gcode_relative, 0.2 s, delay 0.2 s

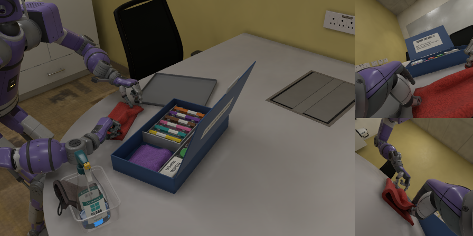R 521 -32 30, 32 69 -64, -5 69 72, 0, tips 16 38 123, 17 54 124, 7 43 66, -10 40 58. L 504 171 32, 48 -32 -82, -87 -2 -50, 22, tips 15 -21 125, 15 -72 126, 6 -43 74, -10 -40 66. Base. Camera 1138 -1020 847, -29 78 -56, 95 32 -4

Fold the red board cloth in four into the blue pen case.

T1 G91 G1 X-1.2 Y-2.8 Z8.7 A0.9 B0.2 C-3.0 S0.0
T1 M100 (thumb) -0.1 0.9 -0.2
T1 M100 (middle) 0.0 1.1 -0.8
T2 G91 G1 X0.0 Y0.0 Z0.0 A0.0 B0.0 C0.0 S24.9
